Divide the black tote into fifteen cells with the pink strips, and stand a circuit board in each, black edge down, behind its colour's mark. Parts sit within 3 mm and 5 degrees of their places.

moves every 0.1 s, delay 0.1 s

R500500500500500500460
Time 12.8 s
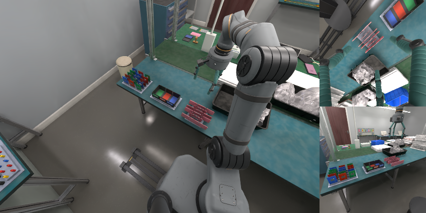C558 R566625369500600499417500556128e563547310

R500506498500504500460
R500515495500511500460
R500521494500516500460
R501524493500518500460
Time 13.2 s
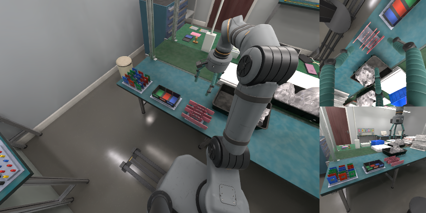C558 R566631367500600499425501567105e563547310

R501526492500519500460
R501526492500519500460
R500526492501519500460
R500526492501519500460
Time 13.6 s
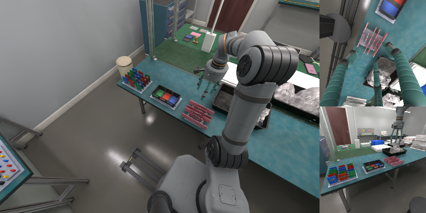C558 R567642364500600499447501585069e562547309

R501525492500520500460
R500526492500520500460
R500526492500519500467
R500526492500519500500
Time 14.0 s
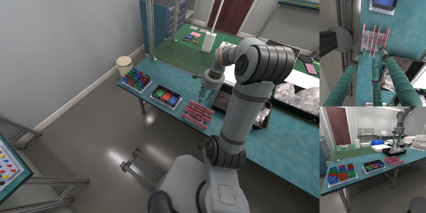C558 R567654360500600499474501597033e562548311

R501526492500519500500
R501526492500519500500
R501525492500519500500
R500525492501519500500
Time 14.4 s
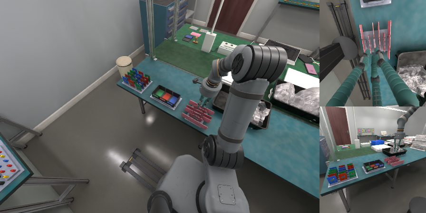C558 R567664357499600499499501600018e562549314

R500526492501519500500
R501526492500520500500
R501526492500520500500
R501526492500519499500
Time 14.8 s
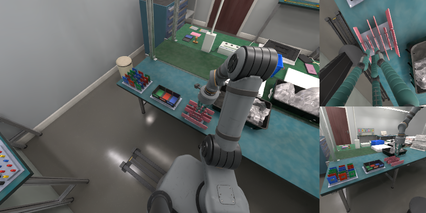C558 R567676353499600499532501595018e562554320

R500525493500517499500
R500524494500514500500
R501517496500509500500
R501507498
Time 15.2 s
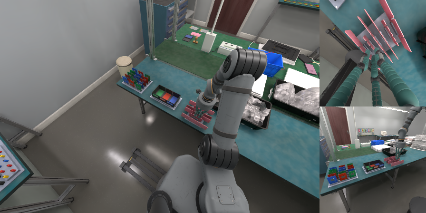C558 R568686350500600499551501586018e563559325

hold
hold
hold
hold
hold
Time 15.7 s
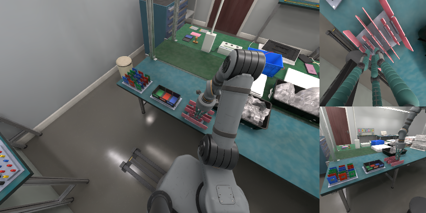C558 R568686350500600499551501586018e563559325

R499507502501502500500
R499514504501503500500
R499516503500502500500
R500513501
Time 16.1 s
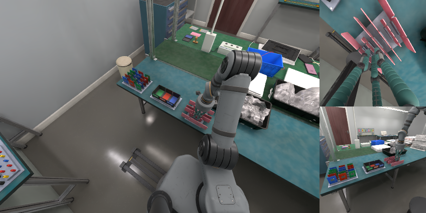C558 R567690351500600500554500584018e563561327

R500509500
R500505500
R500503500
hold
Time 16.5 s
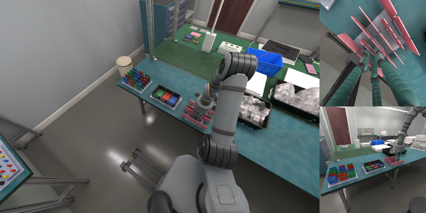C558 R567694351500600500554500584018e563565330

hold
R500500500500500500482
hold
hold
hold
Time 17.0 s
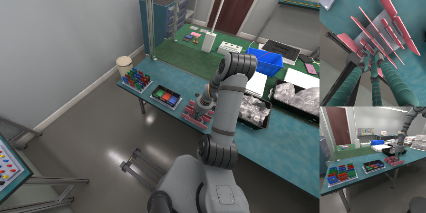C558 R567694351500600500554500584010e563565330

hold
hold
hold
hold
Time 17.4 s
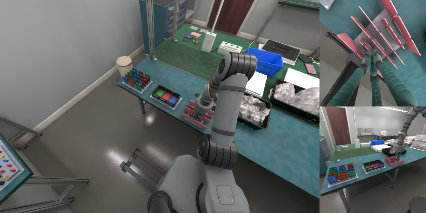C558 R567694351500600499554501584007e563565330

R500485501
R500470501
R499460502501497500500
R496459503500494500500
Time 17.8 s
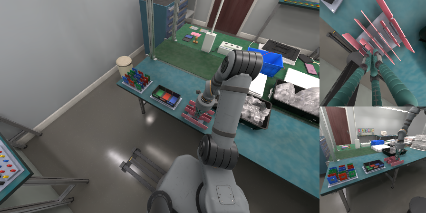C558 R567683352500600501553499585007e562558324

R492471508499488500500
R490487512499483500500
R488498514499481500500
R488500515500481500500
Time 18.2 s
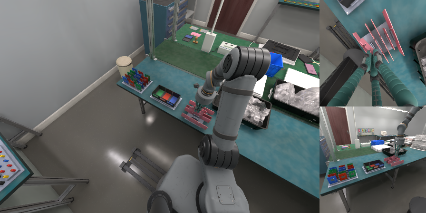C558 R564676356500600500536500593007e560554320

R488500515500481500500
R489500514501482500500
R489500514501482500500
R489499515501481500500
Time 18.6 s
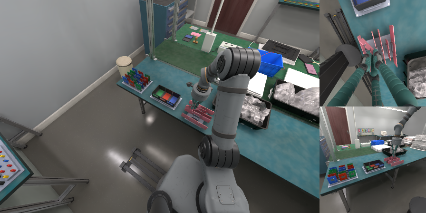C558 R559676362500600500509500600007e557557323

R489500515500481500500
R489500515500481500500
R488500515500481501500
R489500514500482501500
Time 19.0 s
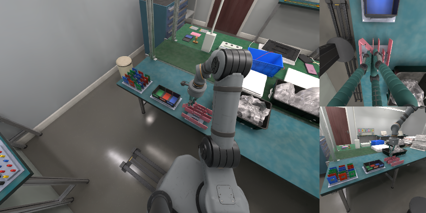C558 R554676368500600500480500598007e554559326

R489500514501482500500
R489500515501481500500
R488499515500481500500
R489500515500482500500
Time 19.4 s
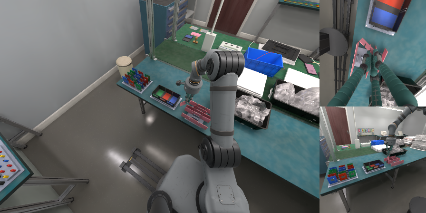C558 R549675376500600500450500587007e551564330

R488500515501482500500
R489500514501481500500
R489500514500481500500
R489500515500482500500
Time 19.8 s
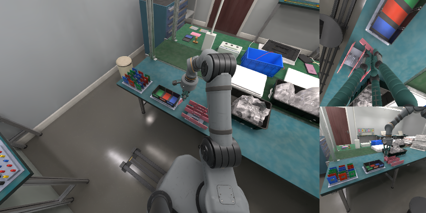C558 R544676382500600500428500570007e549568333

R490500513501485500500
R492500510501488500500
R496499505500493500500
hold
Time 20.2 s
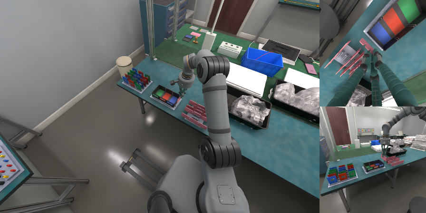C558 R540676386500600500417500556007e547571335

hold
hold
B500504500
B500515500
B500530500
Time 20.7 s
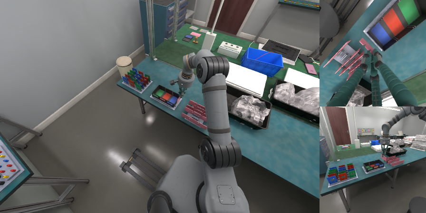C557 R540675386499600500417499556007e545571336

B500544500
B500553500
R499501501 B500557500
B500555500
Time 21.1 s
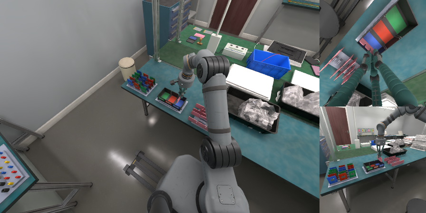C558 R540675386500600500417500556007e547571335

B500547500
B500535500
B500520500
hold
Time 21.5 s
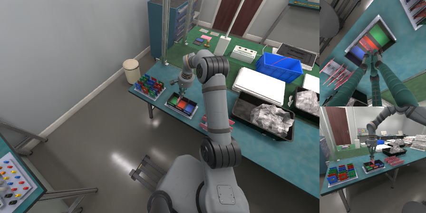C558 R541676386500600499417500556007e547571335

hold
hold
hold
hold
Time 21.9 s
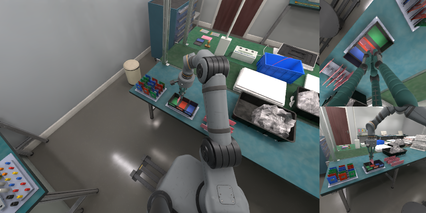C558 R540675386499600500417499556007e547571336

hold
hold
hold
R500502500
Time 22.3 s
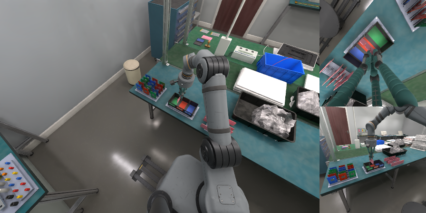C558 R540675386500600500417500556007e547571336

R499504500
R499506500
R499506501
R500505501
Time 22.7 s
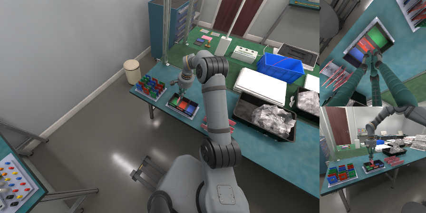C558 R540677386500600500417500556007e547572336

R500505501
R500506501
R499506501
R499505500
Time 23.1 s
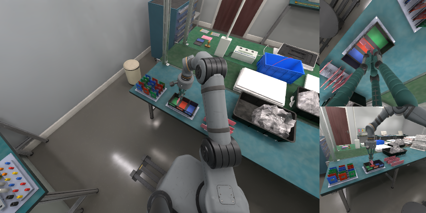C558 R540680386500600500417500556007e547574337

R500505500
R500505500
R500505500
R500506500
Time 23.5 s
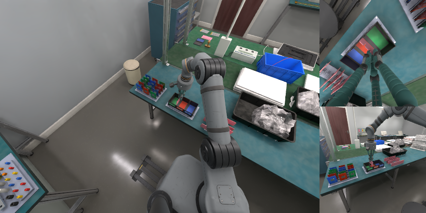C558 R540682386500600500417500556007e546575338

R500506500
R500506500
R500505500
R500505500
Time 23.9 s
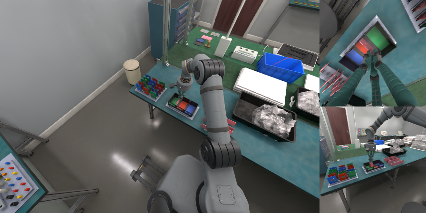C558 R540685386500600500417500556007e546577338

R500505500
R500506500
R500506500
R500505500
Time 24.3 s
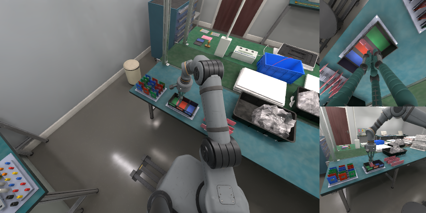C558 R540687386500600500417500556007e546578339

R500505501
R500505500
R500506500
R500506500
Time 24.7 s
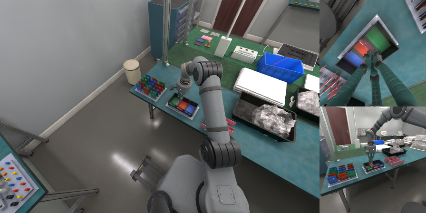C558 R540689386500600500417500556007e546580340

R500506500
R500505500
R500505500
R500505500
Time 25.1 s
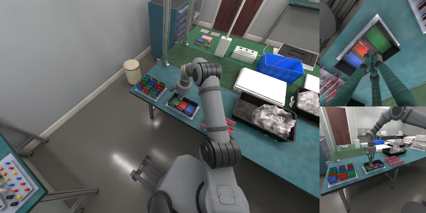C558 R540692386500600500417500556007e546581341

R500505500
R500504500
hold
hold
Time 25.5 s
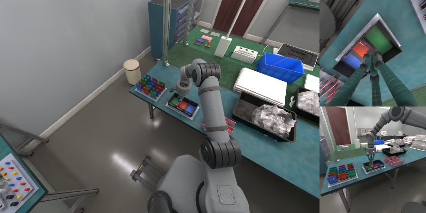C558 R540693386500600500417500556007e546582341

R500500501500500500510
R500500501500500500505
R500500500
hold
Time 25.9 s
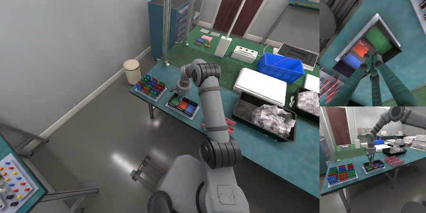C558 R540693387499600500417500556007e546582341

hold
hold
hold
hold
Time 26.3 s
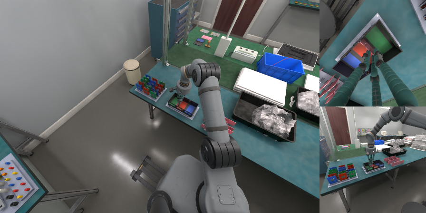C558 R540693386500600500417500556012e546582341

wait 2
R500485500
R503472498500502500505
R514474492500509500500
R525484485500516500500
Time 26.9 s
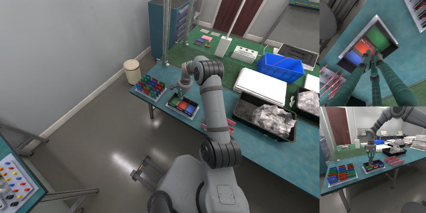C558 R541686386499600500418499558014e547578339

R531494483499519500500
R531499482499519500500
R531501482499519500500
R531501482500520500500
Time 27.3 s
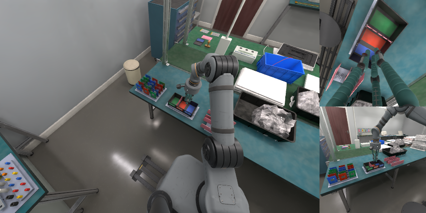C558 R556683378500600500440500580017e556569334

R531501482500520500500
R531501482499520500500
R531501482499519500500
R531501482500519500500
